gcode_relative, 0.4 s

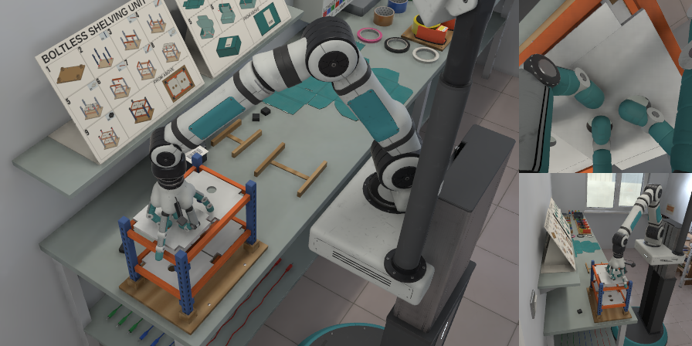R 461 334 258, -1 0 -100, 100 -2 -1, 21, tips 0 -16 129, 100 -33 140, 14 13 132, -15 13 132, -89 -29 145. Base. Camera -273 1051 1417, 41 -59 -70, -82 -57 1

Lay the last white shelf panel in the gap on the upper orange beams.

G91 G1 X-0.1 Y-1.4 Z-0.1 A-0.2 B-0.1 C0.0 S6.2
